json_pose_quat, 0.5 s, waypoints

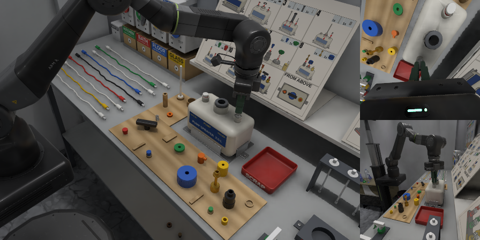R 603 -403 950, 0 1 -100, 89 46 0, 5. Base. Camera -50 -762 1510, 56 52 -65, 69 -73 1
{"arm": {"position": [0.603, -0.403, 0.950], "rotation": [0.002, -0.517, -0.856, -0.002], "gripper": 0.005}, "base": [0.000, 0.000, 0.000]}

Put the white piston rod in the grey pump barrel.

{"arm": {"position": [0.604, -0.403, 0.949], "rotation": [0.001, -0.517, -0.856, -0.002], "gripper": 0.014}}
